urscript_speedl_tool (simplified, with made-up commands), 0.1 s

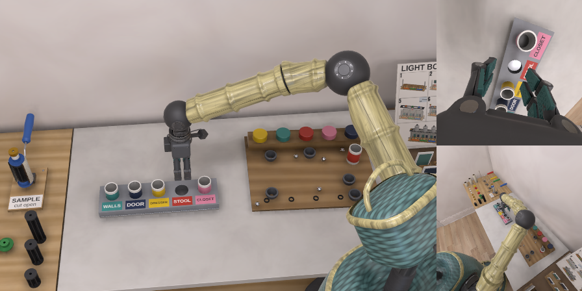R -118 1426 1172, -1 100 0, 9 0 -100, 60. Base. Camera 1551, 0 75 66, 100 0 0

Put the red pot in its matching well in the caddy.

speedl(in_tool([0.233, -0.031, -0.003, 0.00, 0.00, 0.00]), a=5)
rq_move(118)
set_base([0.000, 0.000, 0.00])
